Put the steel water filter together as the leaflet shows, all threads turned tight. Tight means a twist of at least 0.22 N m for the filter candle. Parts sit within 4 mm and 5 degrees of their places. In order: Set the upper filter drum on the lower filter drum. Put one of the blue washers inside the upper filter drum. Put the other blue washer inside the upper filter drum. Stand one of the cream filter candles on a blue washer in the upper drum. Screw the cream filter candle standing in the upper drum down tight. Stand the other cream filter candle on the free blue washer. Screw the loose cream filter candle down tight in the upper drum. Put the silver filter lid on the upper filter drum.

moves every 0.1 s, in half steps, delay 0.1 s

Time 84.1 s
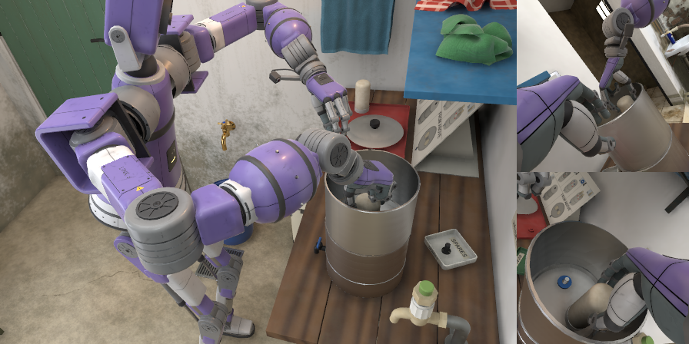C542 R537663397500600500594500533044t515519624i524578625m507579625r490540563e454610343 L527649441520586452467551579029t515475624i524431625m506431625r490460566e492617556

R500500500500596500500t501505500i499497500m500497500r500500501
R501500498500598500500t500499500i499500500m501500500r500500502
R500500500500564500500t500498500i500501500
R500500500500524500500t500498500i500501500m500501500
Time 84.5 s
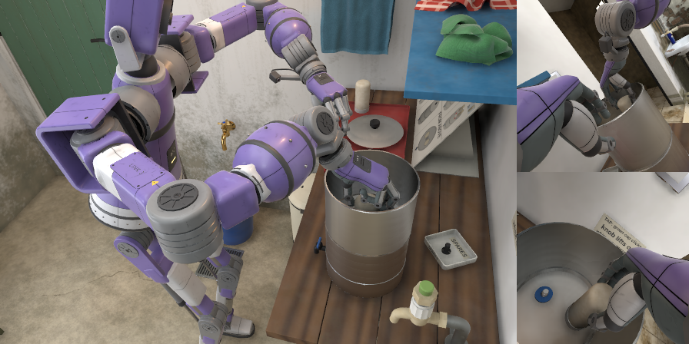C542 R537663397500600500595500468047t515517624i524579626m507580625r490540564e460611348 L528649441520586452467551579029t515475624i524431625m506431625r490460566e492617556

R500500500500504500500t500498500i500501500m500501500
Ri500501500
hold
hold
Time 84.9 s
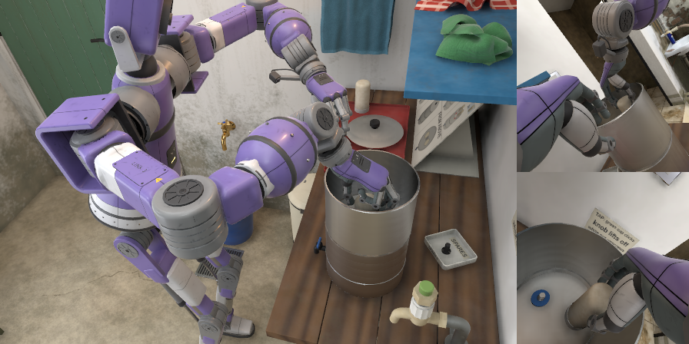C542 R537663397500600500593500464050t515515624i524580625m507581625r490540565e462611349 L527649441520586453467551579029t515475624i524431625m506431625r490460566e492617556

R500500500500454500500
R498500499500410500500
R497500497500402500500t500499500
R500498497500406500500t500498500m500499500r500500501e473506479
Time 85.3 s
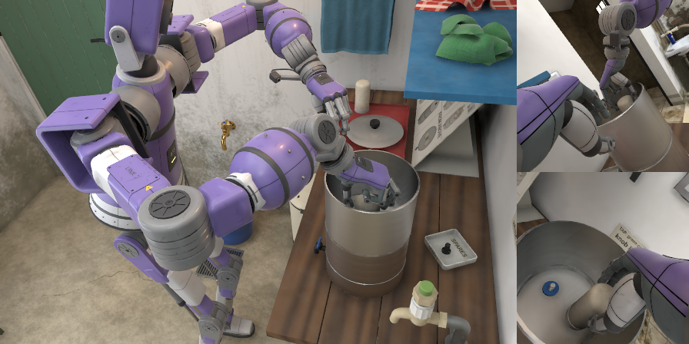C542 R537663397500600500600500504050t515515624i524580625m507582625r490540565e457612345 L527649441520586452467551579029t515475624i524431625m506431625r490460566e492617556

R502498501501430498500t500502500i500496500m499495500
R502498501501466498500t500504500i500498500m499498500
R500500500501510498500t501516498i499493499m499494499r500500499
R500502500500554500500t502526494i499489498m500489497r500500497e506500505
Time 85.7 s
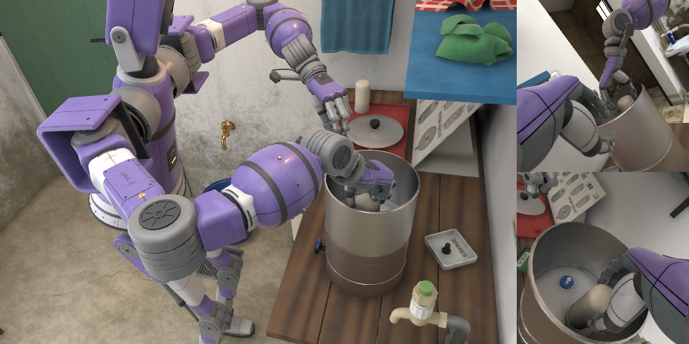C542 R537663397500600500590500543047t515516624i524578625m506579625r490540566e454613343 L528649441520586452467551579029t515475624i524431625m506431625r490460566e492618556

R500500500500582500500t501520496i499491499m500491498r500500498
R502500501500598500500t500505500i500497500m500497500r500500501
R502500501500598500500t500498500i500499500m500499500
R501500498500564500500t500497500i500501500m500501500
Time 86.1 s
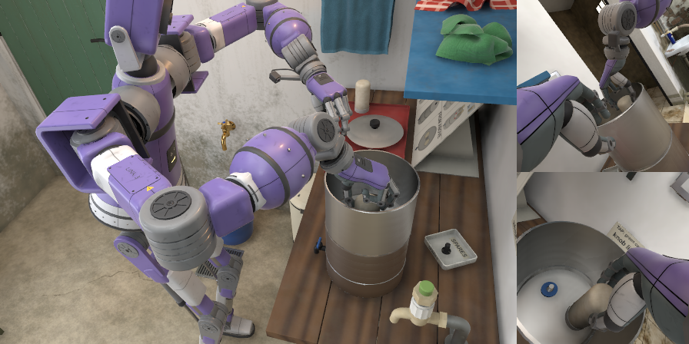C542 R537663397500600500598500482045t515518624i524578625m506579625r490540564e458612346 L528649441520586452467551579029t515475624i524431625m506431625r490460566e492617556

R498500499500516500500t501497500i500502500
R498500499500458500500m500501500
R498502499500416500500t500498500
R498500499500402500500
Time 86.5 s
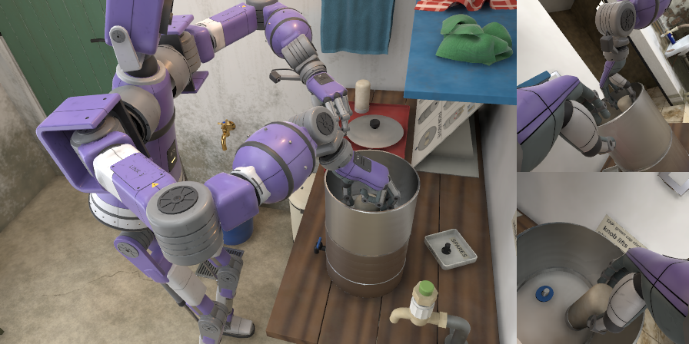C542 R537663397500600500599500486050t515515624i524579625m506581625r490540565e460612347 L528649441520586452467551579029t515475624i524431625m506431625r490460566e492617556

R500498500500406500500e474504481
R502498501501428498500t500501500m500498500r500500501
R503498500501466498500t500510499i499495499m500495499r500501500
R500498500501512498500t501522497i499489499m500490498r500500498
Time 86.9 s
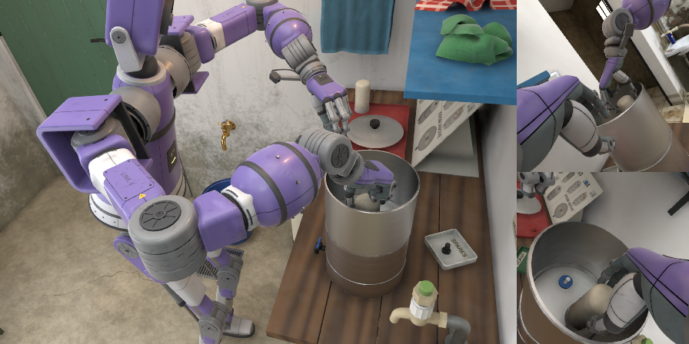C542 R537663397500600500590500543050t515515624i524579625m506580625r490540566e454614343 L528649441520586452467551579029t515475624i524431625m506431625r490460566e492618556

R500500500500554500500t500501500i500499500m500499500r500500501e506500505
R500500500502582501500t500503500i500499500m500498500r500500501
R502502501502598501500t501500500i500499500m500499500r500500501
R500500500500598500500t501500500i500499500m500499500
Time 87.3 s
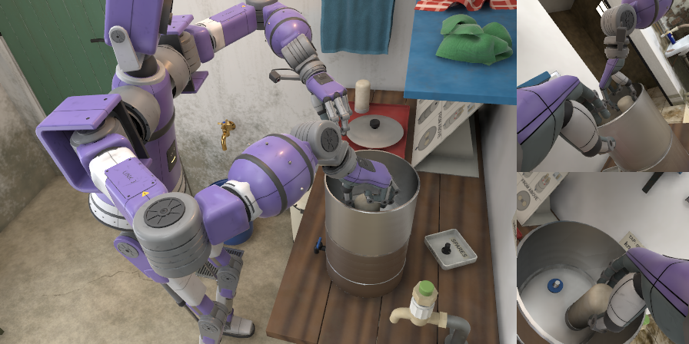C542 R537663397500600500600500501047t515517624i524578625m506579625r490541566e456614344 L528649441520586452467551579029t515475624i524431625m506431625r490460566e492617556

R500500500498564499500t501498500i500501500m500500499
R500500500498516499500t500498500m500501500
R498500499499458502500m500501500
R497500500500414503500t500499500
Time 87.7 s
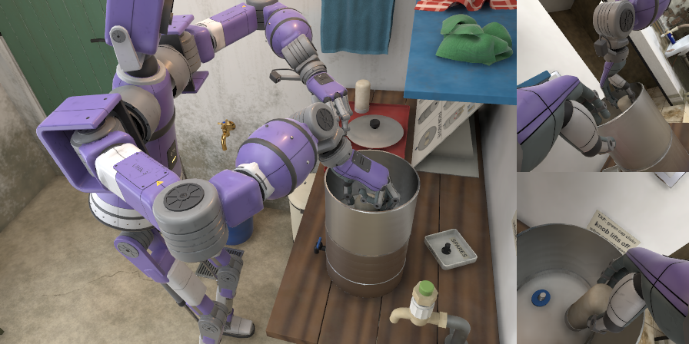C542 R537663397500600500595500470049t515515625i524579625m506580625r490540566e462612349 L528649441520586452467551579029t515475624i524431625m506431625r490460566e492618556

R498500499500404500500
R501500498501406498500i499500500e470498480
R502500501501430498500t500501500m500498500
R501498498501466498500t500509499i499496500m500496499
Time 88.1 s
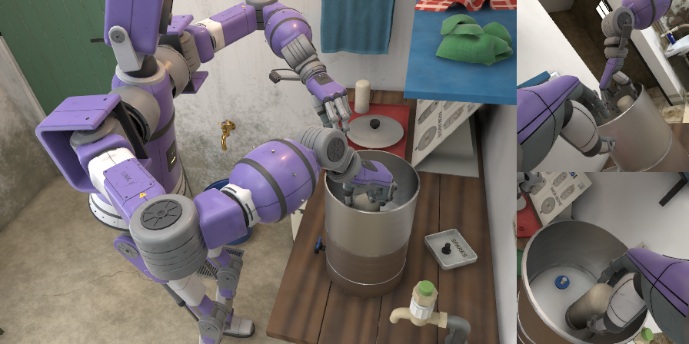C542 R537663397500600499593500536050t515514625i524579625m506581625r490540566e455614343 L527649441520586452467551579029t515475624i524431625m506431625r490460566e492617556

R498500499502510501500t501520497i499490499m500491498r500500497
R500500500500554500500t502530493i499486498m500487497e506500502
R502500501500582500500t501519496i499491499m500491498r500500498
R502500501500598500500t501505499i500497499m500497499r500500501
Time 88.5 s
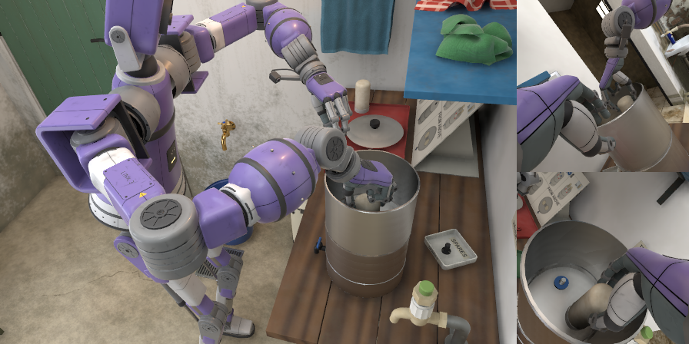C542 R537664397500600500598500519044t515519624i523577625m507579625r490540563e454613343 L527649441520586453467551579029t515475624i524431625m506431625r490460566e492617556

R500498500500598500500t500499500i500499500m500499500r500500503
R500498500500564497500t500498500i500501500m499500500r500500502
R500498500498518499500t500498500m500501500
R498500499499458502500t501498500i499502500m500501500
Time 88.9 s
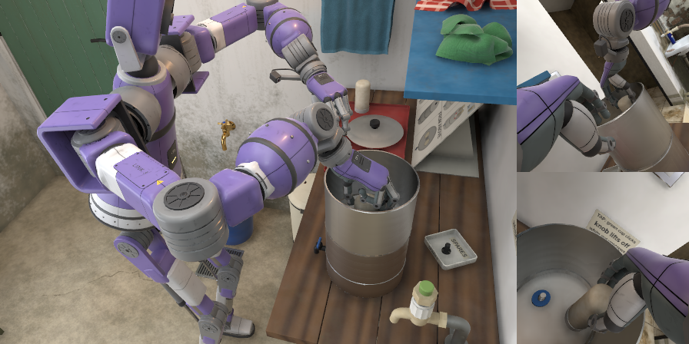C542 R537663397501600500593499465048t515516624i524578625m506580625r490540565e462612349 L528649441520586452467551579029t515475624i524431625m506431625r490460566e492618556

R498502499502414501500m500501500
R498502499502400501500
R500498500501408498500t500499500m500499500e472504481
R502498501501430498500t499503500i501496500m500495500r500500501
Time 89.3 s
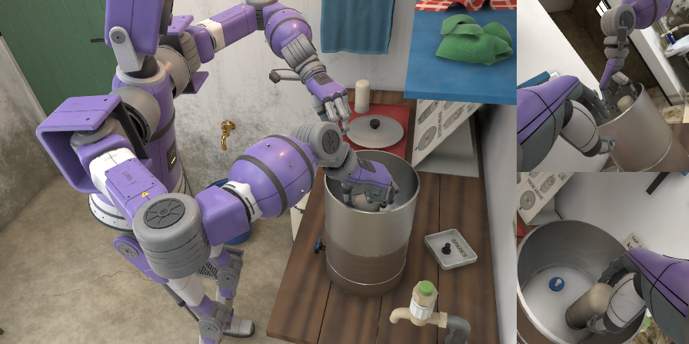C542 R536664397499600500598501522051t516515624i523580625m506581625r490540565e456614344 L527649441520586453467551579029t515475624i524431625m506431625r490460566e492618556

R503498500501466498500t500509499m500496499r500499500
R501502498500512500500t499500500i501499500m500499500r500500501
R500500500500554500500t500506500i500498500m500497500e506502502
R500500500500580500500t500508499i499496499m500496499r500500499
